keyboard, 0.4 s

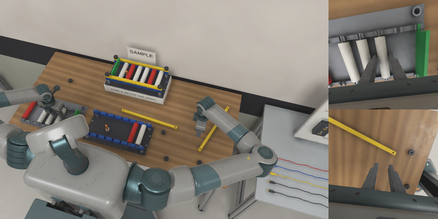R 202 1299 650, 0 100 0, -28 0 -96, 30. L -606 1408 793, 0 100 0, 96 0 -28, 36. Base. Camera 2235, 1 86 52, 100 -1 0

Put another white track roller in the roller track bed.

-
